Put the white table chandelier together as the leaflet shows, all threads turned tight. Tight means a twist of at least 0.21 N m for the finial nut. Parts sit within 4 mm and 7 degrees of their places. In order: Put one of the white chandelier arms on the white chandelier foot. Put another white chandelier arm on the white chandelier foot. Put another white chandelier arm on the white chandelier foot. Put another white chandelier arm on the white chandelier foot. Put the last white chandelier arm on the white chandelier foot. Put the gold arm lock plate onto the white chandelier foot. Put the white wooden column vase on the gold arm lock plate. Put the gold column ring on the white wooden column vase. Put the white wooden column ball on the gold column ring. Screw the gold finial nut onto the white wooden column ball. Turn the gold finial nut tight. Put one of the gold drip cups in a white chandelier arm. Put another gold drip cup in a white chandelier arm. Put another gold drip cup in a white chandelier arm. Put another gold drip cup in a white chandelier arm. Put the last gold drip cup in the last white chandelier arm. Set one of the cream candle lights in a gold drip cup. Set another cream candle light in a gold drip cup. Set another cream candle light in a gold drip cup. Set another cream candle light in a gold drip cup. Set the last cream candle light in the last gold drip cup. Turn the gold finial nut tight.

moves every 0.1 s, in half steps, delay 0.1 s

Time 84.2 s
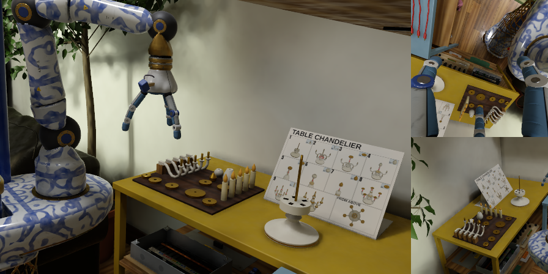C514 R474560496501600500434500575142t500418647i571541647m429541647e392493503

hold
R499500506t500506500i495497500m505497500
R499500514t500512500i490494500m510494500
R500500516t500511500i490494500m510494500
R499500508t500509499i491495499m509495499
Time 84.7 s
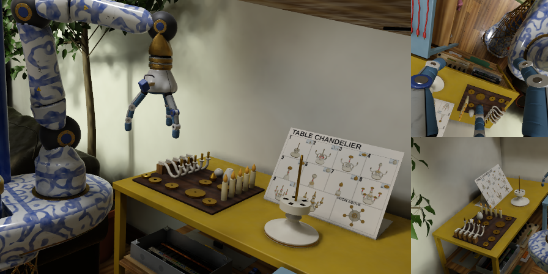C514 R474560499501600500434501575126t500429647i561535647m439535647e392493503

Rt500506500i491495500m509495500
Rt500505500i490495500m510495500
Rt500506500i490494500m510494500
Rt500507500i490494500m510494500
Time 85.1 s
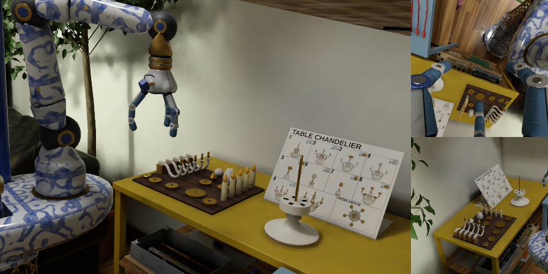C514 R474560499501600500434500575103t500437647i550529647m450529647e392493503

Rt500508500i490494500m510494500 B503495502
Rt500508500i490494500m510494500 B509486505
Rt500508500i490494500m510494500 B516475508
Rt500508500i490494500m510494500 B523466511
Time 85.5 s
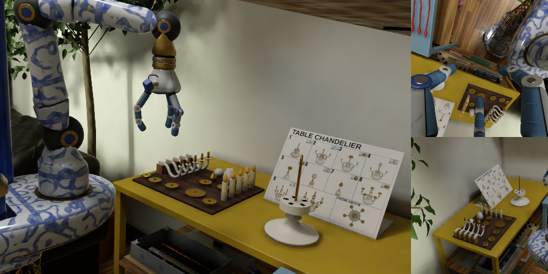C514 R480560498501600500433501574078t500447647i538522647m462522647e398493501

Rt500508500i489494500m511494500 B528458514
Rt500511500i490494500m510494500 B532453516
Rt500512500i495497500m505497500 B534449517
Rt500512500i497498500m503498500 B535447518
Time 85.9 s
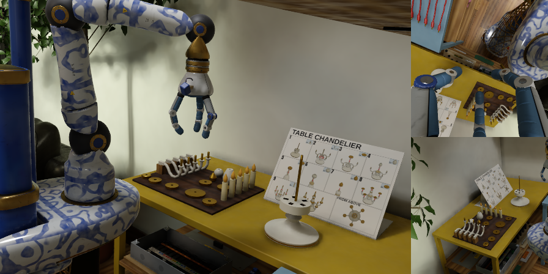C514 R504560497501600500429500571052t500460647i527515647m473515647e422493496

Rt500506500 B535448517
Rt500506498i489494496m511494496 B533451516
Rt500502500i499500500m501500500 B529457515
Rt500502500i498499500m502499500 B524464513
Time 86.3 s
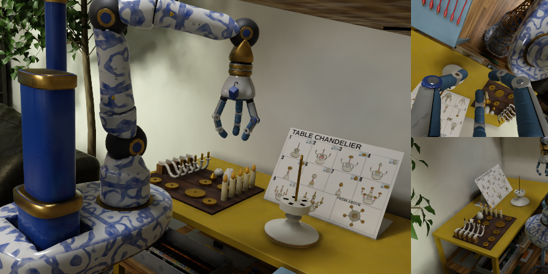C514 R530560496500600500426500567038t500468646i521512645m479512645e448493491

Rt500509498i492495497m508495497 B519472509
Rt500503500i503501500m497501500 B512482505
Ri505503501m495503501
hold
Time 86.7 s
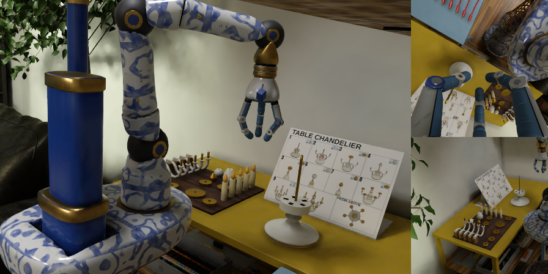C514 R539560496500600500425500566039t500472646i523513646m477513646e458493490

Ri503502501m497502501
hold
hold
hold
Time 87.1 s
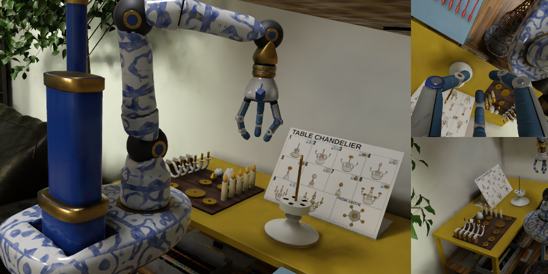C514 R539560496501600500425500566042t500471646i525514646m475514646e457493490

hold
R504500505500502500500
R510500518499506498500
R519500539497510497500
R529502561499516496500
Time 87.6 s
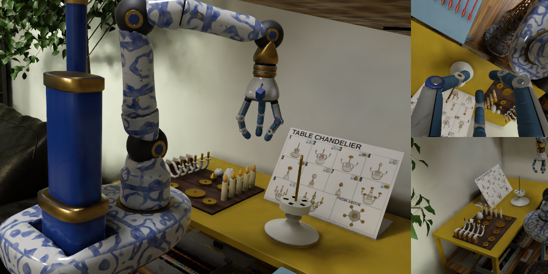C514 R541560501502600499428502569042t500471646i525514646m475514646e459492492

R536506582501522494500
R537510605501528492500
R536514629502532490500
R528522651505536493500
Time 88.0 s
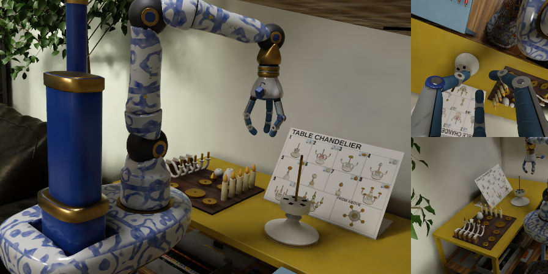C514 R549562523506600499443505582042t500471646i525514646m475514646e467491500

R517530669508538494500
R500540686511542494500
R479550698515544496500
R454558703517546502500
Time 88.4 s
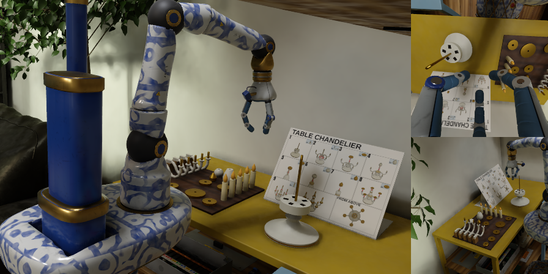C514 R547572568509600503475499597042t500471646i525514646m475514646e476492516

R429566703518548506500
R405574697519550510500
R382580684517550514500
R364580666515548519500
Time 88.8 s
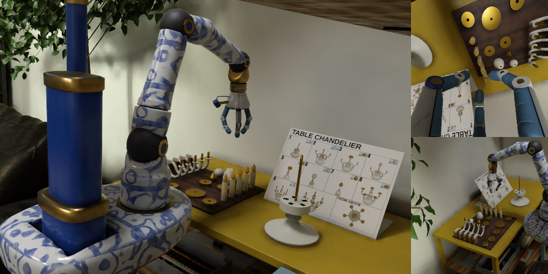C514 R524589609503599511512489599042t500471646i525514646m475514646e480497536

R354580643513548523500
R349576619510546525500
R351570596506542523500e485532561
R362564577503540523500e486532553
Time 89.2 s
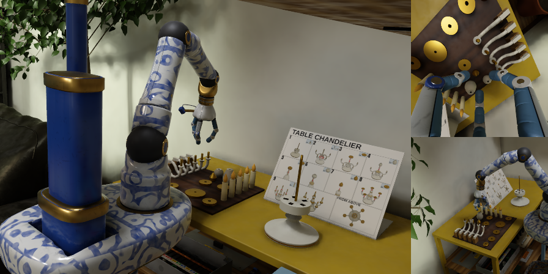C514 R496603631492598516542489590042t500471646i525514646m475514646e477505552

R376554557501534523500e484528544
R395544539500528518500e485524535
R416532527500522516500e489518524
R444522517499516511500e493514516
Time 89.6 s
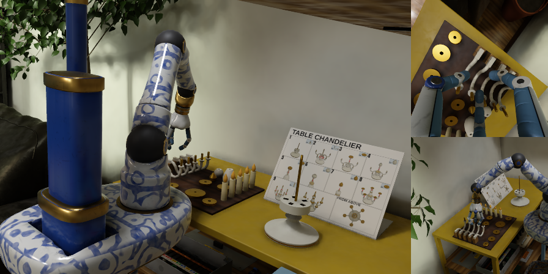C514 R472613640482597517562498578042t500471646i525514646m475514646e473510560

R471512508499508506500
hold
R499500498501500502500
hold
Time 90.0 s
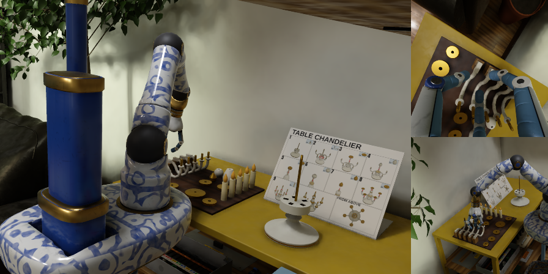C514 R468615641480596517565500576042t500471646i525514646m475514646e472511561

R500498500
hold
hold
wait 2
R500514500
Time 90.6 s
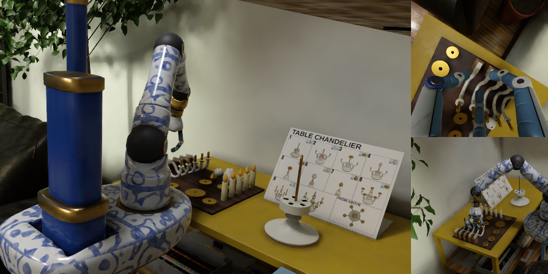C514 R468615641480596518565500576042t500471646i525514646m475514646e473511561

R500528500
R500534500
R502532499
R502518499
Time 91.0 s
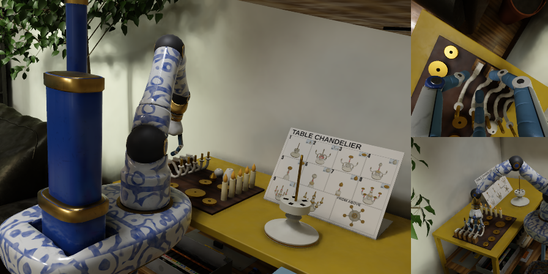C514 R468621641480596517565500576042t500471646i525514646m475514646e473514564

R500506500
hold
hold
R500508503
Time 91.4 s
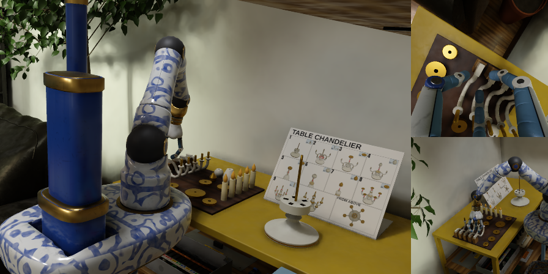C514 R468622641480596518565500576042t500471646i525514646m475514646e473514564

R499520506
R498534504
R498542501
R500538500
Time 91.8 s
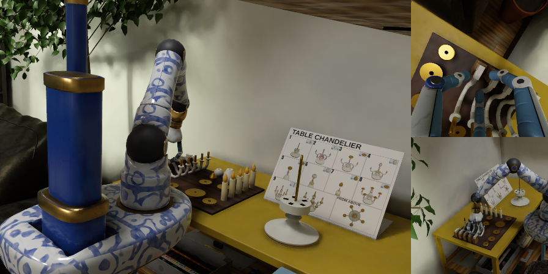C514 R468630642480596517565500576042t500471646i525514646m475514646e474517567

R502526499
R502512499
R500504500
hold
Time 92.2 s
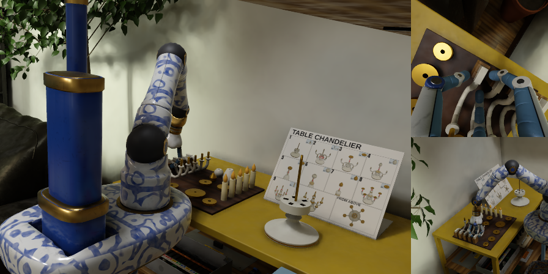C514 R468633642480596518565500576042t500471646i525514646m475514646e475519569

Rt500502500i498499500m502499500
Rt500508500i493496500m507496500
Rt500511500i490494500m510494500
R500500500499500498500t500511500i490494500m510494500
Rt500505498i493496497m507496497
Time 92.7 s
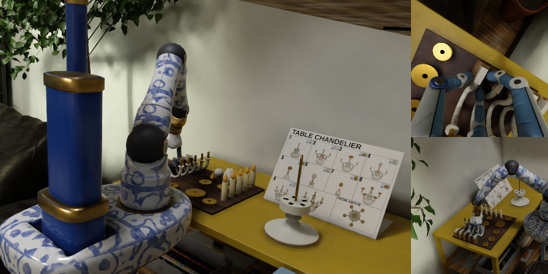C514 R468633642480596517565500576025t500479647i518510647m482510647e474519569

Rt500507497i492496496m508496496
Rt500508497i492495496m507496496
Rt500508498m506496498
Rt500509497i495495498m505495498
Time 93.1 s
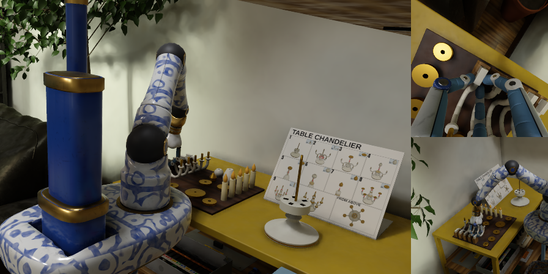C514 R468632642481597517565500576013t500483646i510508644m490508644e474519569

Rt500510496i496494498m504494498
Rt500511495i495494497m505493497
Rt500513495i494493496m506492496
Rt500514494i494492495m506492495
Rt500514493i493491495m506491495
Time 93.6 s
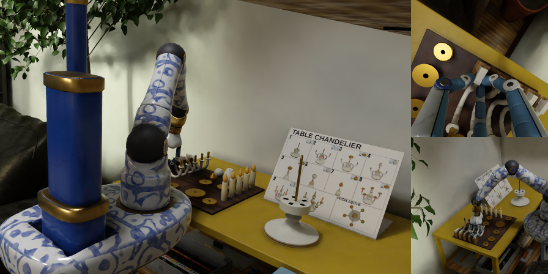C514 R468632642481597517565500576010t500483647i508507644m492507644e474519569

Ri493491494m507490494
Rt500515493i492490494
R501498502t500516492i492489493m508489493
R501486502t500517491i491489493m508488493
R500470500t500515493i495490496m504490496
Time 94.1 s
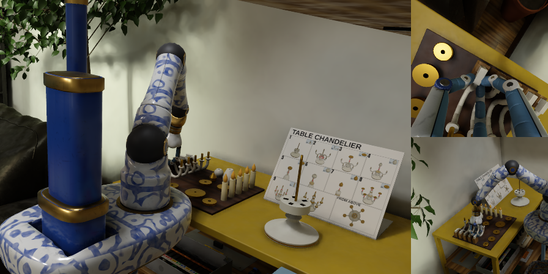C514 R468631642481597517565500576008t500483646i507506644m493506643e474519569

R500454500t500513494i498492497m501492498
R500444500t500514493i497491496m502491497
R500446500t500513494i500492498m500492498
R499452498t500512495i502493499m499493499
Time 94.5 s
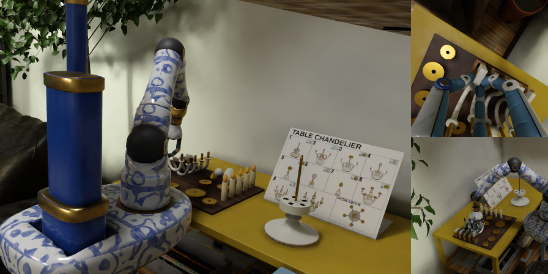C514 R468621642481597517565499576009t500482647i508506644m492506644e473514564

R500472500t500513494i500492498m500492498
R500490500t500514493i499491497m501491497
Rt500515493i498491497
Ri499491497
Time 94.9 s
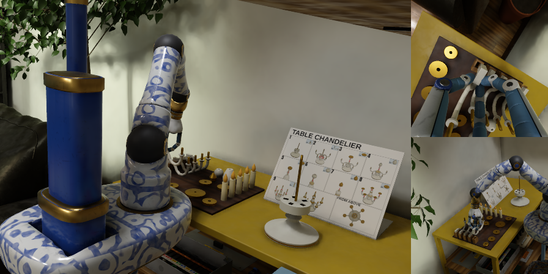C514 R468617642481597517565500576009t500482647i508506644m492505644e472513563

R500496500i500491498
R502482499500498500500
R506462495500496500500m500491498
R519440482499492498500
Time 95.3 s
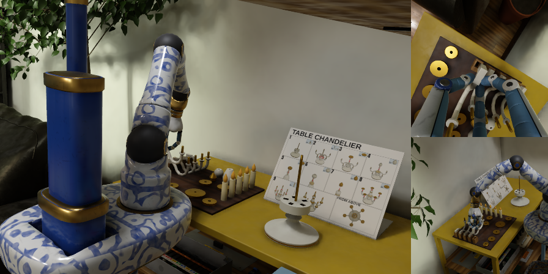C514 R469613642481597517564499577009t500482647i508506644m492505644e473511561

R537430467497488500500
R560446451497484500500
R576468438497484500500i501492498m499492498
R582484433496484498500
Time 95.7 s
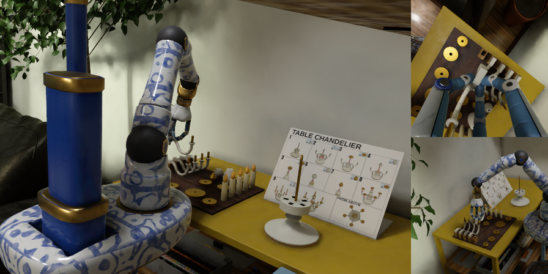C514 R483601630479597514554500584009t500482647i508506644m492505644e477505552

R584492429496484498500t500514493i501493499m499493498
R584496429496482498500
R584496429496482498500i501492498m499492498
R584496432496484498500t500515492m500492498
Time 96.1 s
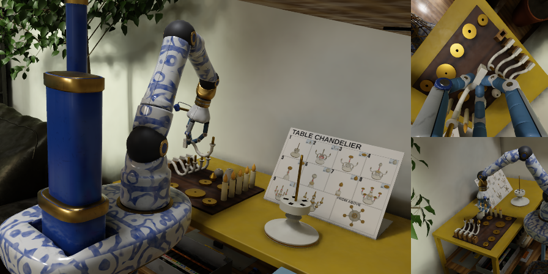C514 R499600617479597510544501590009t500482647i508506644m492506644e483502544

R584494432496484498500i500491498
R582496430496484498500t500516492i500491498m500491498
R582496430496484498500t500517491i499490497m501490497
R584494432496484498500
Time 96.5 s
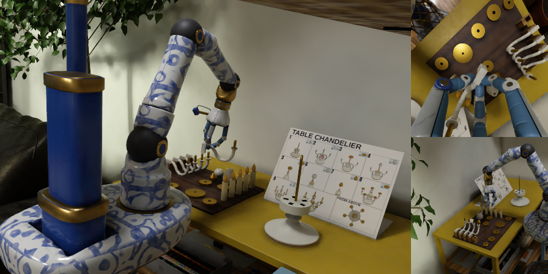C514 R517599602479598505533502594009t500482647i508506644m492505644e488501539

R584494432497484497500
R582494430497484497500
R582494430497484497500
R584494432496484498500
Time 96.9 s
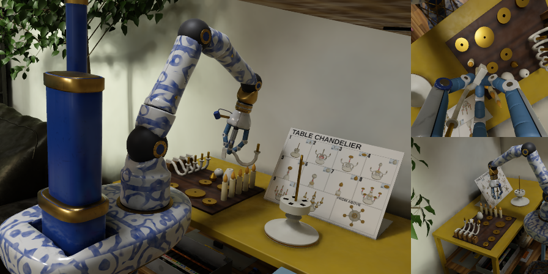C514 R536598587481598502522503598009t500482647i508506644m492505644e494501535

R584496432496484498500
R584496432497484497500
R582494430499484496500
R581494431497482497500
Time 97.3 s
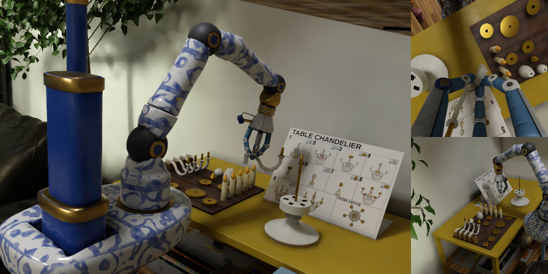C514 R554597572482598498509504599009t500482647i508506644m492505644e502503533

R581494431497482497500
R584496432497484497500
R582494430499484496500
R582494430499484496500
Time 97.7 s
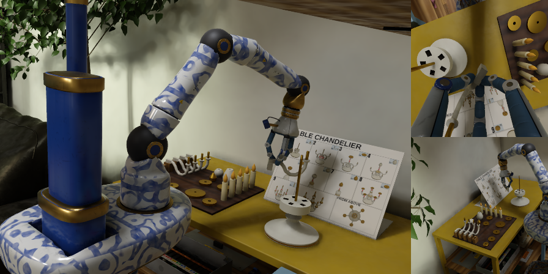C514 R572596557484599495496505600009t500482647i508506644m492505644e511508530

R582494430499484496500
R584496432497484497500
R580502434497484497500
R568522444499484496500
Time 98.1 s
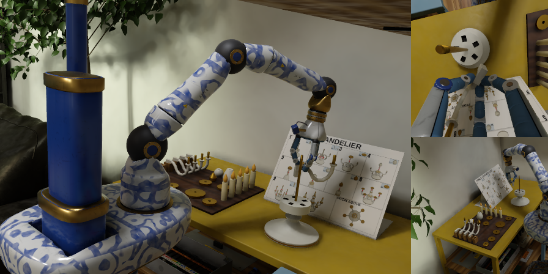C514 R593596540487599492483506598009t500482647i508506644m492505644e522515526

R554540456499486496500
R531548475499490496500e523524502
R511544491
R502524499
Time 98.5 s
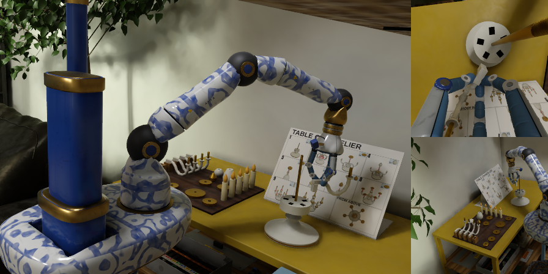C514 R598606535489599491477507597009t500482647i508506644m492505644e528521526

Rt500515493i501492498m499492498
Rt500513494i502493499m498493499
Rt500512494i502494499m498494499
R497500500500498500500
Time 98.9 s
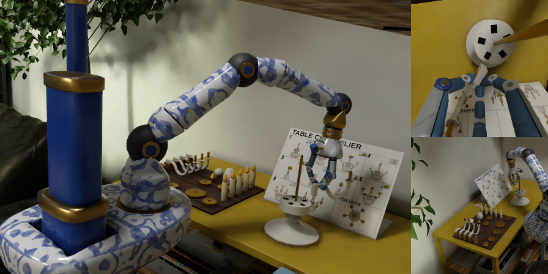C514 R599606535490599491477507597010t500482647i508506644m492506644e528521526

R489502499t500514493i502493499
R478504495t500516492m499493499
R469508494
R468512493
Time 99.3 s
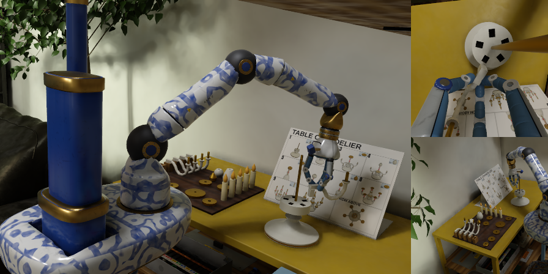C514 R594607534490599491476507597010t500482647i508506644m492506644e525518525

R478516495t500514493i501492499m499492498
R492516496
R500514500
R500512500
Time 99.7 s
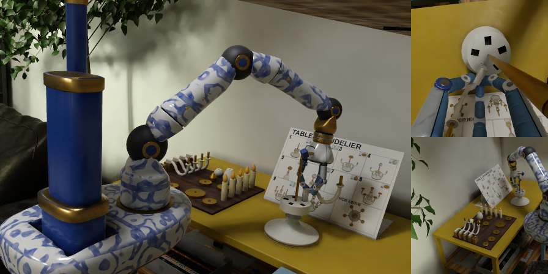C514 R592611534490599490476507597010t500482647i508506644m492506644e524517525

Rt500513494i502493499m499493499
R500502500
hold
hold
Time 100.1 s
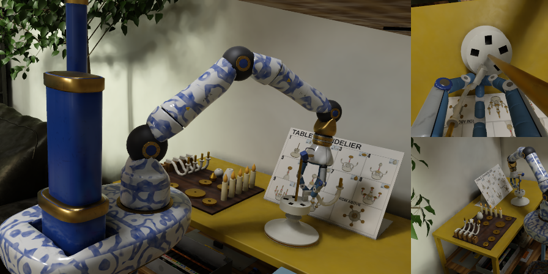C514 R592612534490599490476507597010t500482647i508506644m492506644e524517525

R500506500502502499500
R500516500
R499520498t500512494i502494499m498494499
R500518500503500500500t500509496i501497499m499497499
